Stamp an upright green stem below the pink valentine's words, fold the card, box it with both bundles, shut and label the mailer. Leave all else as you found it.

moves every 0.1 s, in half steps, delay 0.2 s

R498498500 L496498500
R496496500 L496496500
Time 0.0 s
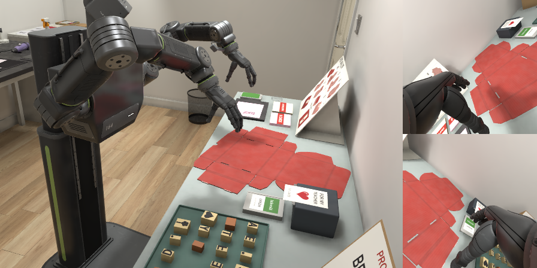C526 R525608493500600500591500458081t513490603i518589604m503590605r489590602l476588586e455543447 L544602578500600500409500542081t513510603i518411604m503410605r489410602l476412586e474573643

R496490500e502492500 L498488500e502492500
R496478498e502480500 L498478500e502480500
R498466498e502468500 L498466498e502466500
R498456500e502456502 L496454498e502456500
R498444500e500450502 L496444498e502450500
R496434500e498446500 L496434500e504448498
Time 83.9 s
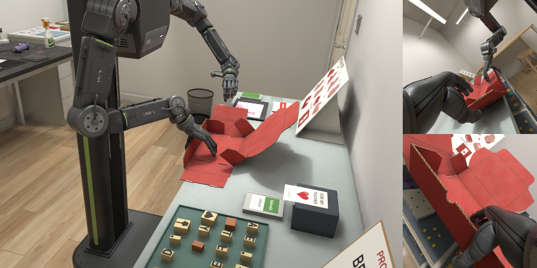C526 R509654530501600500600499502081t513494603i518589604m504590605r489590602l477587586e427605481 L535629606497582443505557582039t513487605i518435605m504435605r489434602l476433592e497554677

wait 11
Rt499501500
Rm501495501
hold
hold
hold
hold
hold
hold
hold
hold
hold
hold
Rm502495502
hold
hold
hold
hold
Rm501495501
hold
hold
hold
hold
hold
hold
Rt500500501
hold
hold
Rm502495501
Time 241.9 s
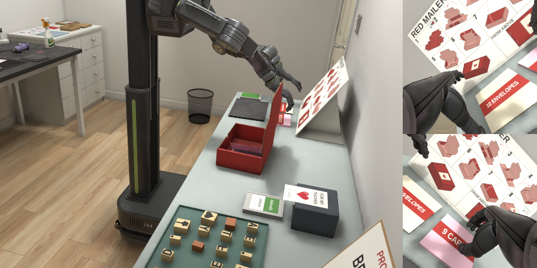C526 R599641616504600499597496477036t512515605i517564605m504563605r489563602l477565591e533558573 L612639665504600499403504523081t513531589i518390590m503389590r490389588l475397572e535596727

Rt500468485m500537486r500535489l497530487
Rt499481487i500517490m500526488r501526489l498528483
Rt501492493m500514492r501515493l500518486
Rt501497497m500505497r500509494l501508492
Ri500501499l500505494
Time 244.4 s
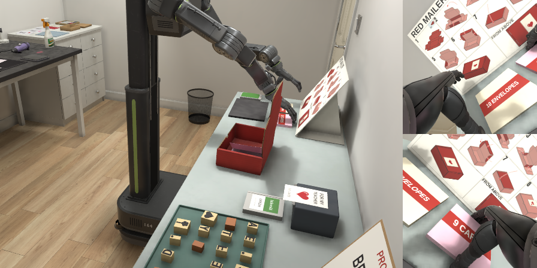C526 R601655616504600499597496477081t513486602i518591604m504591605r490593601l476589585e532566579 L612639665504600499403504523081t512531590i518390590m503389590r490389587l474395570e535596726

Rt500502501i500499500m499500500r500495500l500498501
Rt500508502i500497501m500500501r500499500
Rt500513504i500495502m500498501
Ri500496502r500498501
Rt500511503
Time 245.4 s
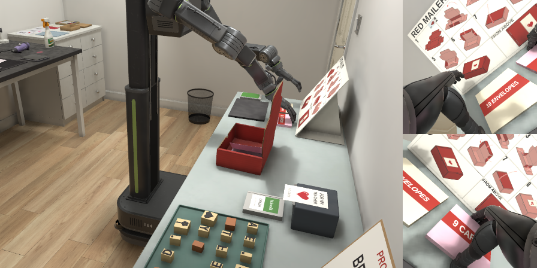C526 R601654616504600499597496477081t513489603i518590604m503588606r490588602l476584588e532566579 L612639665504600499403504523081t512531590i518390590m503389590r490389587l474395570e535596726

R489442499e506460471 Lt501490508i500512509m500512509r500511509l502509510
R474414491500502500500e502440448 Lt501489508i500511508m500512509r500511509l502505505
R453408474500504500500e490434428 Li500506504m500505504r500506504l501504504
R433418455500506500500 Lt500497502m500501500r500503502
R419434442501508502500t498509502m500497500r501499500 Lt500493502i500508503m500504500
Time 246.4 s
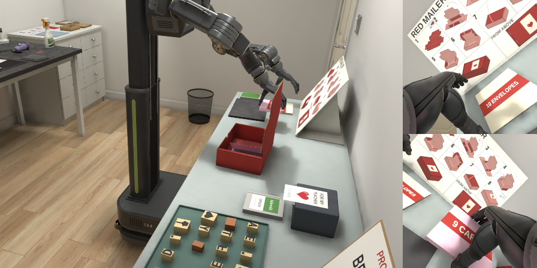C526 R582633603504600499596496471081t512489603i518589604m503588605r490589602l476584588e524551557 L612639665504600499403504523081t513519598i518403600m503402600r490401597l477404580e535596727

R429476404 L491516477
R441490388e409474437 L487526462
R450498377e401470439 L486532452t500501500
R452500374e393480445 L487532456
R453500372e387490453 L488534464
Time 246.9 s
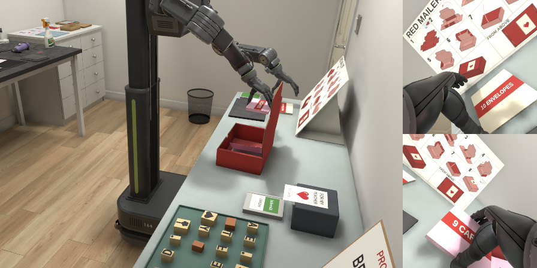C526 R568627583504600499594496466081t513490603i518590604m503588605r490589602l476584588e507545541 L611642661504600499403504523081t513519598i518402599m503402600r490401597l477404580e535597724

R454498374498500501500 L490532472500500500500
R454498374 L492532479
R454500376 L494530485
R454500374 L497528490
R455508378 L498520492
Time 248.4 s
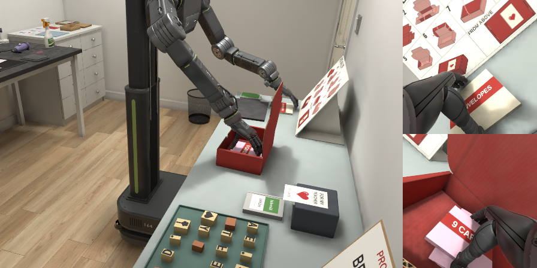C526 R550651531503600499594497466081t512488603i518589604m503588605r490589602l476584588e478551531 L610654652503600499403504523081t513519599i518402599m503402600r490401597l477404580e534599713

hold
hold
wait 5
Rt500509502i500495501m500497500r499500500l500501499 Lt500495503i500505503m500505503r500506503l500504503
Rt500502501i500500499m500502499r500503498l500505497
Rt500494497i500505497m500507497r500506497l500509494 Lt500495502i500505503m500505503r500506503l500504503
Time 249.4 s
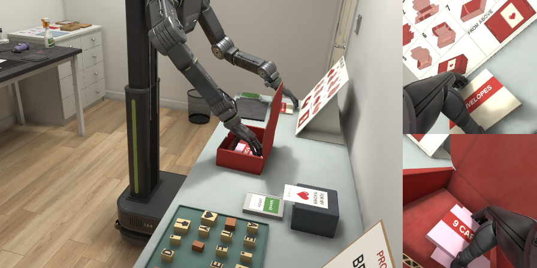C526 R550653531503600499594497466081t512489603i518590604m503589605r490589602l476583588e478553532 L610655652504600499403504523081t513519599i518402599m503402600r490401597l477404580e534599713

Rt500492496i500507496m500508496r500508496l499512492 L499498504t500494503i500505503m500505503r500505502l500504503
Rt501493496i500506497 Li500506503m500505502r500504502l500504503
Lt500500499i500501500m500501500r500499500l500505503
Rt500499500i500501500 Lt500494501i500503501m500501500r500499500l500505503
Rl500503498 Lt500489503i500505502m500502500r500501500
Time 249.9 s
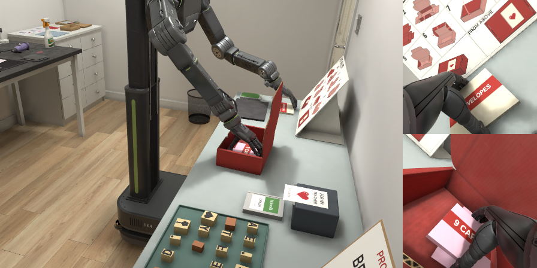C526 R550653531503600499594497466081t513482600i518596600m503597601r489597598l476592583e479553532 L610654653504600499403504523081t513515602i518408603m503409605r490409601l477410585e534599713

Lt499489504
Lt500490503m500503501
Rl500500499
Rl500499500
hold
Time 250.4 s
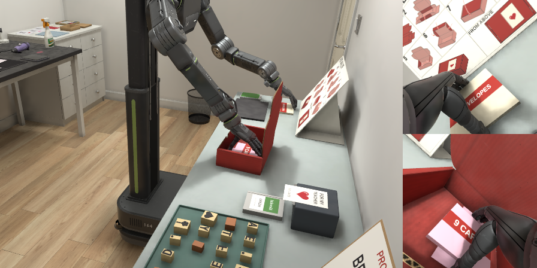C526 R550653531503600499594497466081t513481600i518597600m503597601r489598598l476595580e479553532 L610654653504600499403504523081t513514602i518409603m503409605r490409601l477415587e534599713

hold
Rl500500501
hold
R501498504
Lt498492502i500507502
hold
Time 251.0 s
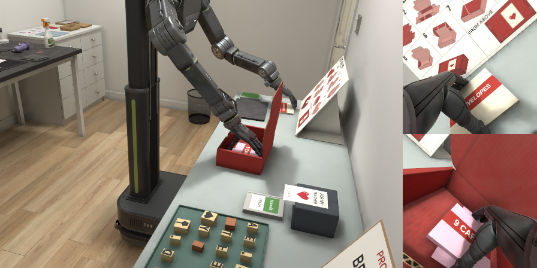C526 R550653531503600499594497466081t513481600i518597600m503597601r489598598l476595581e479553532 L610654653504600499403504523081t513512602i518408603m503408605r490408601l477415588e534599713

Rl500501499
hold
hold
R497456503499500498500 L497472503
R495416504499500496500 L492446502
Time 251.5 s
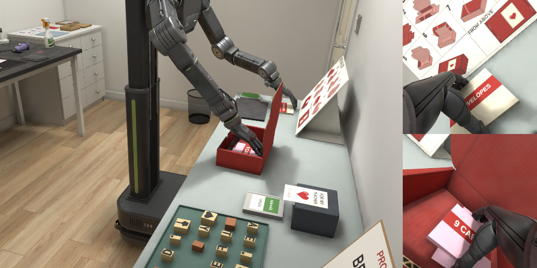C526 R551653531503600499594497466081t513481600i518597600m503597601r489598598l477594582e479553532 L610654653503600499403503523081t513513602i518409603m503408605r490408601l477415588e534599713

R491384507498500494500 L482426503
R492378515498500494500 L472422504500502500500
R495396541498496492500 L462428505500504500500e499496532
R502418572497494490500 L453436503
R508446602497492488500e493490498 L440448501500506500500
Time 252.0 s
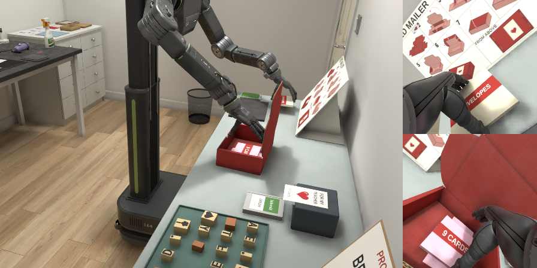C526 R550636532506600498594493466081t512481600i518597600m503597601r489598598l477594581e471545529 L608643653504600499403504523081t512513602i518409603m503408605r490408601l477415588e534599716

R513464617496490487500e519504501 L429456499501508502500
R513476625496490485500e536512502 L421462502501508502500
R511482628496490485500 L417466501501508502500t501492502i499506502r500502501
R512484630498490484500 L417466501500508500500
R512484628498490486500 L418466498500508500500e485500529
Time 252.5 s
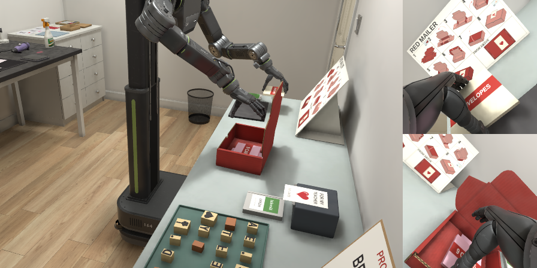C526 R552626553515599495595484472081t512481600i518597600m503597601r489598598l477594581e469543529 L595633653504600499404504527081t512513602i518409603m503408605r490408601l477415588e531600723

R512484623498490486500 L421464493498510501500r500503501e551454554
R512484615496490487500 L426466494498510501500e622390571
R509488591497492490500 L443478506501506502500t498493501e628378563
R505492555 L467494516e586410540
L485500515
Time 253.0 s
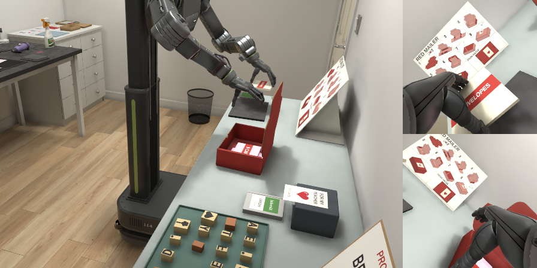C526 R554623578525597494594474479081t512481600i518597600m503597601r489598598l476594581e481549531 L579625650506600498406506534081t514512602i517408603m503408605r489409602l477415588e535595732

R496498507
Lt497494501r501504501
hold
hold
hold
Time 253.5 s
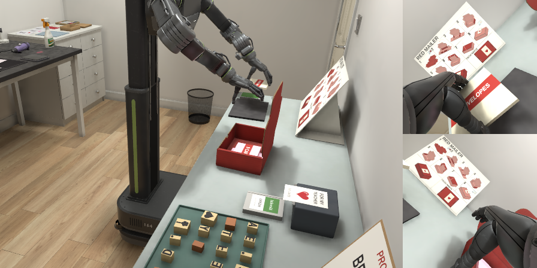C526 R555622583527596495594473480081t512481600i518597600m503597601r489598598l476594581e485551533 L576625652504600499406504534081t513512602i517408603m503408605r490409602l477415588e545584737

hold
R498500501
hold
Li501507503r500503501
hold
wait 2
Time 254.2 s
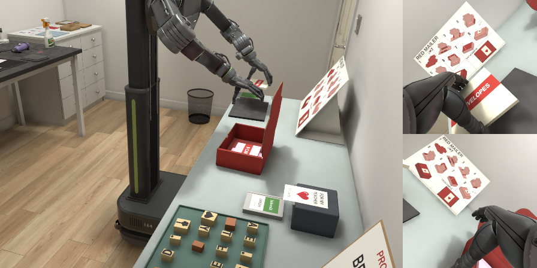C526 R555623582527596495594473480081t512481600i518597600m503597601r489598598l476594581e485551533 L576625652504600499406504534081t513512602i518408603m503408605r490409602l477415588e545583737

B500498500
B500492500
B500483500
R497500497 B500474500
B499465500
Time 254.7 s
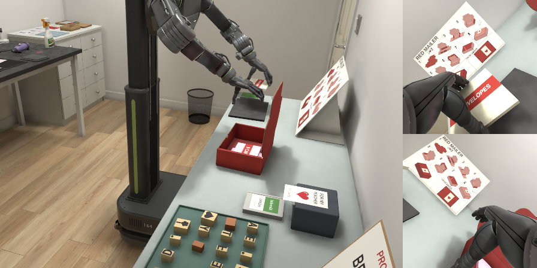C526 R555623582527596494594473480081t512481600i518597600m503597601r489598598l476594581e485551531 L576625651504600499406504534081t512512602i518408603m503408605r490409602l477415588e545583735

B499458500
B500452500
B500447499
Lt500493502i499507502r499504501 B499442499
B499439500
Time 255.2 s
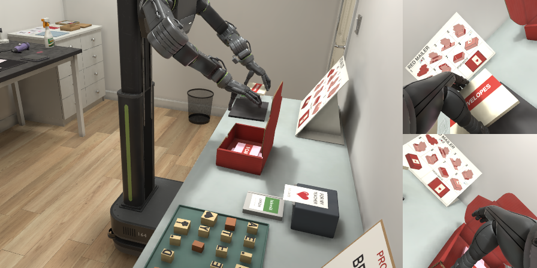C526 R549623562527596494594473480081t512481600i518597600m503597601r489598598l476594581e479551512 L570625632504600499406504534081t512512602i518408603m503408605r490409602l477415588e540583716

B499438500
B499437500
B499437500
B499440500
B500443499
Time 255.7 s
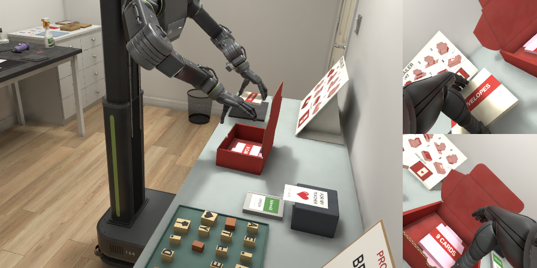C526 R540623530527596495594473480081t512481600i518597600m503597601r489598598l476594581e470551480 L561625599504600499406504534081t513513602i517409603m503409605r489410602l477415588e531583684

Lt499492502i500506502m501503500r501504501 B500447499
B499453500
B499459500
B500466500
B500475500
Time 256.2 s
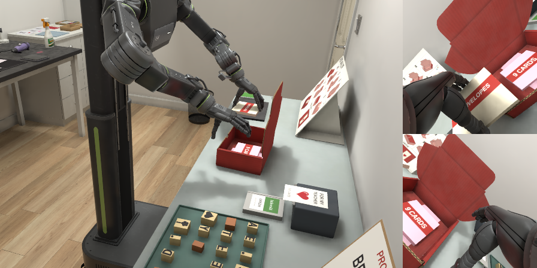C526 R532623500527596495594473480081t512481600i518597600m503597601r489598598l476594581e462552451 L553625570504600499406504534081t513513602i518409603m504409605r490411602l477415588e522583655

Lt500489503i500508502m499508501l500503502 B500484500
L500500506t500500501i500502500m499501500r500499499 B500492500
Lt500496500i500504500m500505500r500503499 B500504500
Lt500499499i500503499m500505500r500504500l500505502
Li500504500r500505500l500505502
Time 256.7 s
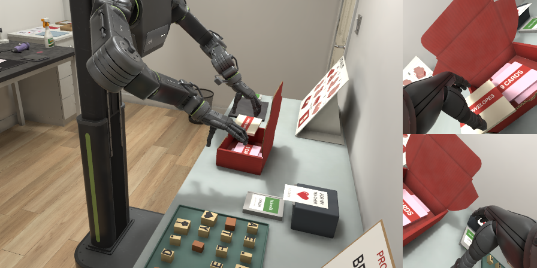C526 R528623489527596495594473480081t512481600i518597600m503597601r489598598l476594581e459552439 L549625558504600499406504534072t512502605i517418606m503415605r490413603l477418589e519583644

Lt500498500i500504500m500505500r500505500l500505502
Lt500496500i500505500m500505500r500505500l500505501
Lm500505500r500505500l500505500
Lt500497500i500505500m500505500r499505500
Lt500496500i500505500m500505500r499505500l499503499
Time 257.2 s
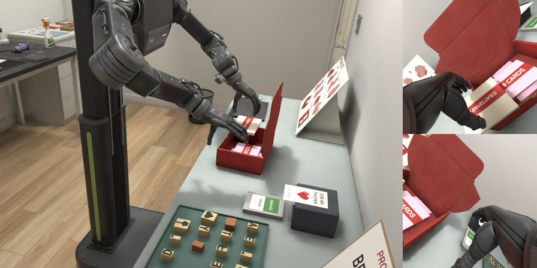C526 R529623491527596494594473480081t512481600i518597600m503597601r489598598l476594581e459551441 L550625560504600499406504534063t512499605i517424605m503422605r490421602l477427592e519583645

Li500505500m500505500r500505500l499504500
Lt500497500i500505500m500505500r500505500l500505500
Lt500496500i500505500m500505500r500505500l500506500
Li500505500m500505500r500505500l500505500
Lt500496500i500505500m500505500r500505500l500505500
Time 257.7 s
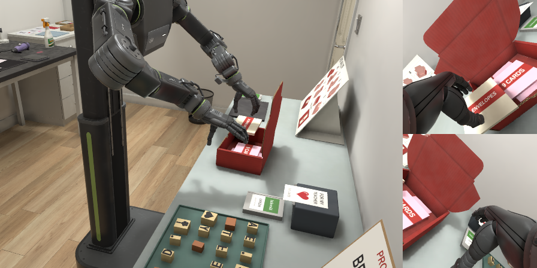C526 R529623491527596494594473480081t512481600i518597600m503597601r489598598l476594581e459551441 L550625560504600499406504534050t512494605i517432605m503430605r489429602l477434592e519583645

Lt500496500i500505500m500505500r500505500l500505500
Lt500496500i500505500m500505500r500505500l500505500
Lt500495500i500505500m500505500r500505500l500505500
Lt500495500i500505500m500505500r500505500l500505500
Lt500494500i500505500m500505500r500505500l500505500
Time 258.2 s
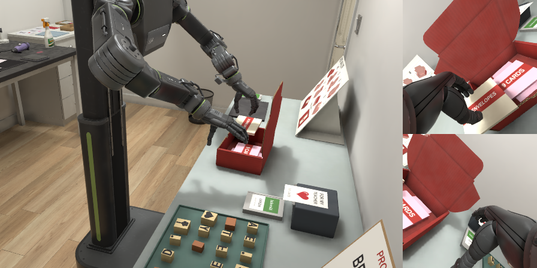C526 R529623491527596494594473480081t512481600i518597600m503597601r489598598l476594581e459551441 L550625560504600499406504534036t512488605i517440605m503438605r489437602l477442592e519583645

Lt500494500i500505500m500505500r500505500l500505500
Lt500494500i500505500m500505500r500505500l500505500
Lt500494500i500505500m500505500r500505500l500505500
Lt500494500i500506500m500505500r500505500l500505500
Lt500494500i500506500m500506500r500505500l500505500
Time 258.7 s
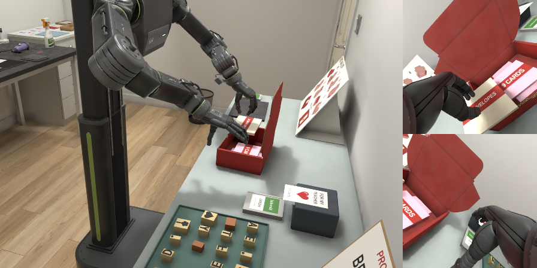C526 R529623491527596495594473480081t512481600i518597600m503597601r489598598l476594581e459551441 L550625560504600499406504534020t512480605i517448605m503446605r489445602l477450592e519583645

Lt500494500i500506500m500506500r500505500l500503500
Lt500494500i500506500m500506500r500505500
L498500501t500498500i501501500m500499500r500499500l500497500
L503520495t500506499i501487500m500490499r500492500l499488500
L507544488t500512499i500482500m500488499r500490500l500484500
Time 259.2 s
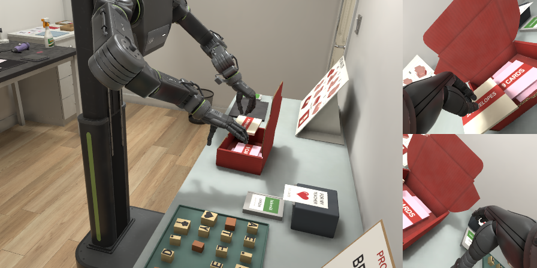C526 R529623491527596495594473480081t512481600i518597600m503597601r489598598l476594581e459551441 L550625560504600499406504534003t513471605i517456606m503455606r489452602l477456592e519583645

L507558488t500516500i500480500m500486500r500487500l500480500
L502556493t500518500i500481499m500481500r500485500l500482500
L499548498t500518500i500482499m500480500r500481500l500483499
L499540502t500518500i500482499m500480500r500483501l501486497
L497528503t500519499i500484499m500482500r500480500l501488495
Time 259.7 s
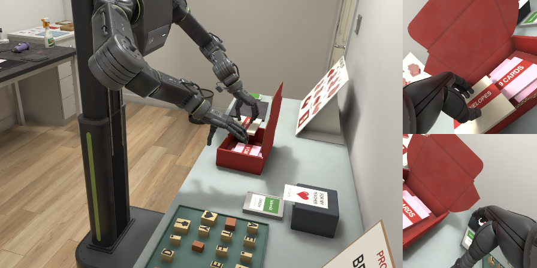C526 R529623491527596495594473480081t512481600i518597600m503597601r489598598l476594581e459551441 L551633558503600499406503534037t513486605i518435606m503437605r489437602l476432592e518586643

L495530506t501524495i500483496m500482497r500481497l500486492
Lt502531488i500483493m500479493r500482493l499484489
Lt499524486m500485493
Lt500510492i500494496m500494496r500493496
Lt500498501m500499500
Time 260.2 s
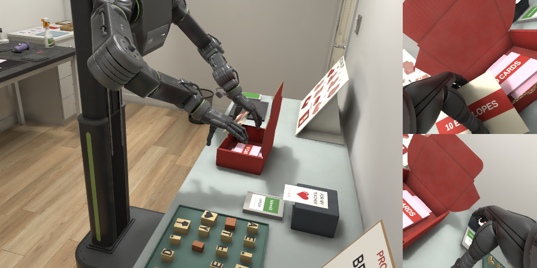C526 R528623491527596495594473480081t512481600i518597600m503597601r489598598l476594581e459552441 L551639558502600500406502534081t512518600i518407602m503406602r489406600l477411585e517588642

Lt501493505m500501501
hold
L499498498
hold
hold
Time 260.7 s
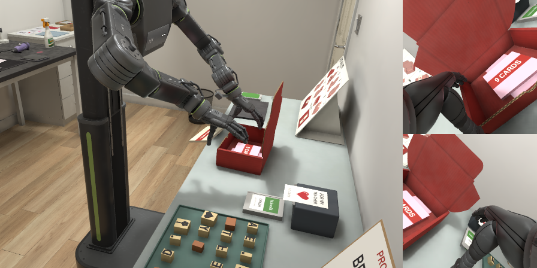C526 R528623491527596494594473480081t512481600i518597600m503597601r489598598l476594581e459551441 L551639558504600499406504534081t512522597i518401598m503400599r489399596l477405580e516588642

hold
hold
hold
hold
L495456510500504500500
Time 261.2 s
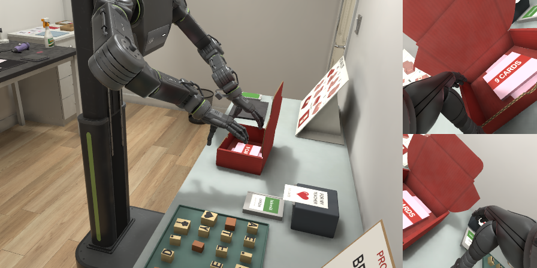C526 R529623491527596495594473480081t512481600i518597600m503597601r489598598l476594581e459551441 L551639558504600499406504534081t512521597i518401598m503400599r489399596l477405580e516588642

L490418524500508500500e520464534
L477412557500516500500e511444574
L466436585500524500500
L470464575501522502500
L480484547
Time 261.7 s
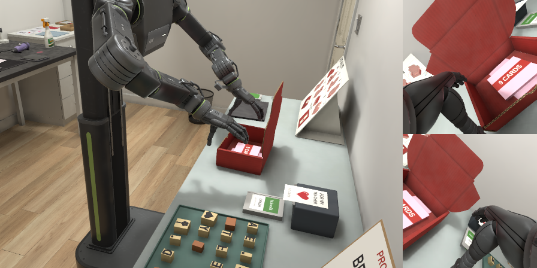C526 R529623491527596495594473480081t512481600i518597600m503597601r489598598l476594581e459552441 L550629561504600499408504538081t512521597i518401598m503400599r489399596l477405580e518584647

L491494519
hold
L498500501500500500500
hold
hold
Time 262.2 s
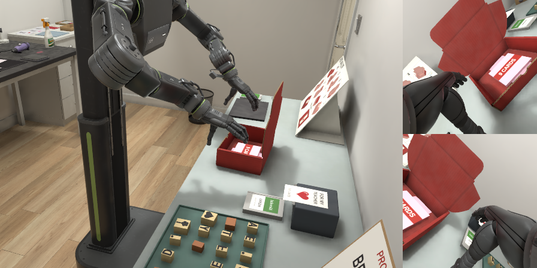C526 R529623491527596494594473480081t512481600i518597600m503597601r489598598l476594581e459551441 L546625570503600498412503546081t512521597i518401598m503400599r489399596l477405580e516577658

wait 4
L498500501
hold
hold
B497500500
B489500500
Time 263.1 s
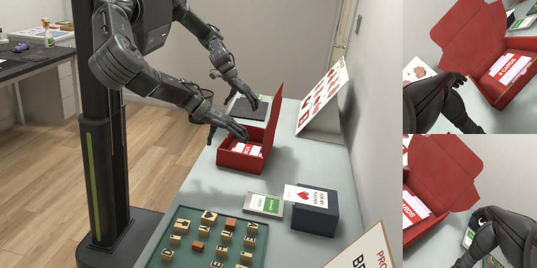C526 R529623491527596494594473480081t512481600i518597600m503597601r489598598l476594581e459551441 L546625570503600498411504546081t512521597i518401598m503400599r489399596l477405580e516577658

B478500500
B467500500
B456500500
B448500500
B441500500
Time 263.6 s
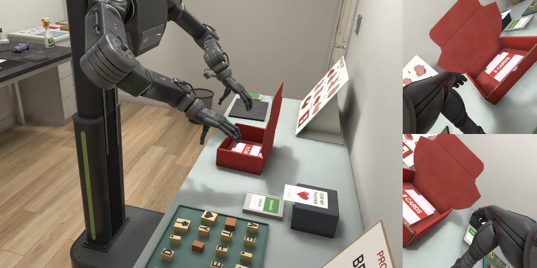C526 R521623493526596495594473480081t512481600i518597600m503597601r489598598l476594581e450551443 L538626573503600499411503546081t512521597i518401598m503400599r489399596l477405580e507577661

B437500500
B435500500
B436500500
L501500502 B439500500
B443500500
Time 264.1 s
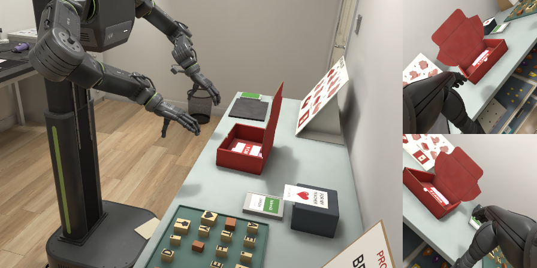C526 R489623502527596494594473480081t512481600i518597600m503597601r489598598l476594581e419551452 L506625581503600498411504546081t512521597i518401598m503400599r489399596l477405580e476577669

B449500500
B458500500
B469500500
B480500500
B491500500
